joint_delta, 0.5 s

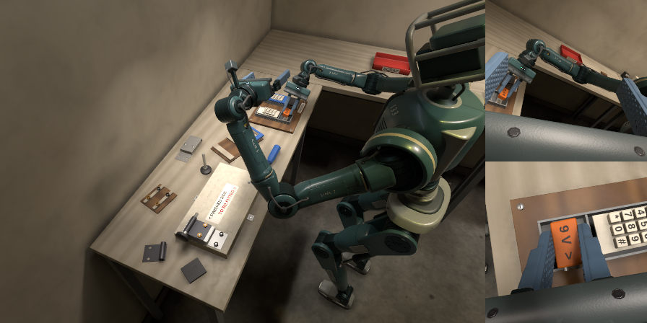R joints 55 29 -47 77 -92 80 -73, 547 -86 61, 2 66 -75, 95 21 21, 25. L joints 58 42 -3 90 -56 87 -13, 461 228 425, 12 -99 -7, -93 -13 33, 110. Torso joints 389. Base. Camera 43 881 894, 42 -53 -74, -79 -61 -1

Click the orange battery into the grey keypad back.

R498500497500500501490490 B500500500
